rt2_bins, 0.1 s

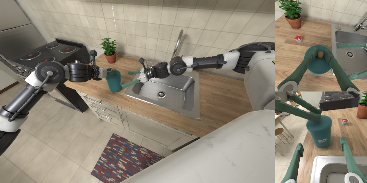R 649 -143 115, 52 72 -47, 81 -59 0, 124. L 709 -60 167, 59 -57 -57, -70 -72 0, 24. Camera 180 -29 554, 59 -24 -77, -38 -92 0

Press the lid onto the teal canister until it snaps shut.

0 128 128 128 128 128 128 1 128 128 128 128 128 128 192
